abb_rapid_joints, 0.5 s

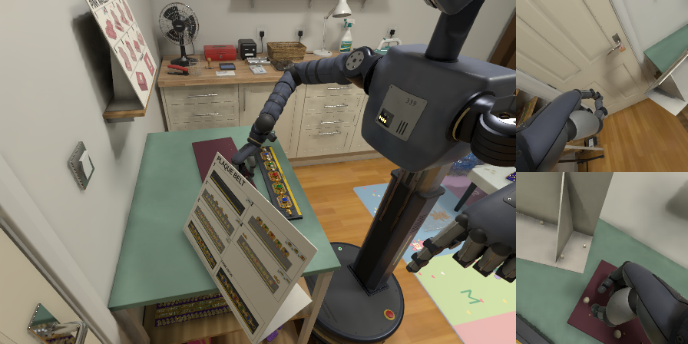R joints 32 69 -62 116 36 -40 66, 472 -255 69, -1 29 -96, 100 0 0, 12, tips 15 28 124, 15 66 126, 6 43 74, -10 40 66, -22 39 59. L joints 69 95 -36 127 91 -84 34, 398 385 413, 0 0 -100, -100 0 0, 0, tips 33 -78 94, 28 -110 121, 5 -40 64, -10 -38 59, -22 -37 55. Torso joints 773. Base. Camera 729 474 718, -31 -72 -62, -93 37 3
T_ROB_R: MoveAbsJ [31.9,69.0,-61.6,116.0,36.3,-39.9,65.5], vmax, fine, tool0;
T_ROB_R: g_MoveTo 11.6;
T_ROB_R: Set_thumb [14.7,27.9,124.3];
T_ROB_R: Set_index [15.4,65.5,125.7];
T_ROB_R: Set_middle [6.2,43.5,73.9];
T_ROB_R: Set_ring [-9.9,40.4,65.8];
T_ROB_R: Set_little [-21.6,38.7,59.3];
T_ROB_L: MoveAbsJ [68.6,95.2,-36.3,127.0,90.6,-83.5,33.9], vmax, fine, tool0;
T_ROB_L: g_MoveTo 0.0;
T_ROB_L: Set_thumb [32.7,-78.3,94.5];
T_ROB_L: Set_index [28.4,-109.7,121.5];
T_ROB_L: Set_middle [5.4,-40.0,64.3];
T_ROB_L: Set_ring [-9.8,-37.9,58.5];
T_ROB_L: Set_little [-22.2,-37.2,54.6];
Set_torso [773.3];
Set_base [0.0,0.0,0.0];

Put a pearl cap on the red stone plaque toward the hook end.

T_ROB_R: MoveAbsJ [31.9,67.6,-61.6,114.8,35.8,-39.8,65.4], vmax, fine, tool0;
T_ROB_R: g_MoveTo 11.7;
T_ROB_R: Set_thumb [14.8,28.6,124.3];
T_ROB_R: Set_index [15.0,65.7,125.7];
T_ROB_R: Set_middle [6.1,43.6,74.0];
T_ROB_R: Set_ring [-9.9,40.5,65.7];
T_ROB_R: Set_little [-21.4,38.6,59.4];
T_ROB_L: MoveAbsJ [68.5,95.1,-36.3,127.0,90.6,-83.6,33.9], vmax, fine, tool0;
T_ROB_L: Set_thumb [33.1,-77.8,94.5];
T_ROB_L: Set_index [28.3,-108.9,121.6];
T_ROB_L: Set_middle [5.7,-40.0,64.6];
T_ROB_L: Set_ring [-9.9,-38.0,58.5];
T_ROB_L: Set_little [-21.7,-37.3,55.4];
Set_base [0.0,-0.1,0.0];
